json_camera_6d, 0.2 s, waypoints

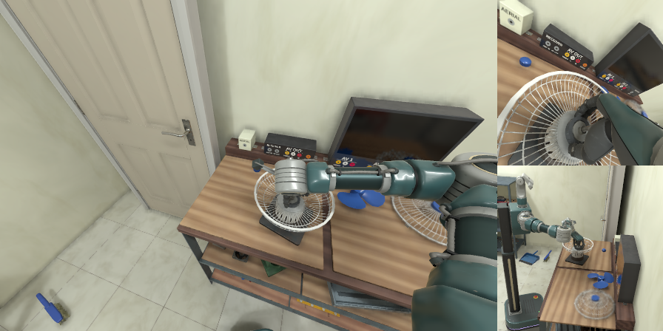R 144 110 572, 0 74 67, 60 -54 59, 45, tips 12 13 124, 24 71 125, 7 75 125, -10 43 56, -22 42 50. Base. Camera 595, 0 -74 -67
{"arm": {"position": [0.144, 0.110, 0.572], "rotation": [-0.802, -0.400, 0.444, 0.597, -0.540, 0.593], "gripper": 0.045, "thumb": [0.012, 0.013, 0.124], "index": [0.024, 0.071, 0.125], "middle": [0.007, 0.075, 0.125], "ring": [-0.010, 0.043, 0.056], "little": [-0.022, 0.042, 0.050]}, "base": [0.000, 0.000, 0.000]}

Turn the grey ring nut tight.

{"arm": {"position": [0.146, 0.110, 0.570], "rotation": [-0.851, -0.356, 0.386, 0.525, -0.578, 0.625], "gripper": 0.030, "thumb": [0.026, 0.059, 0.108], "index": [0.021, 0.052, 0.119], "middle": [0.005, 0.050, 0.115], "ring": [-0.010, 0.043, 0.055], "little": [-0.021, 0.041, 0.051]}, "base": [0.000, 0.000, 0.000]}
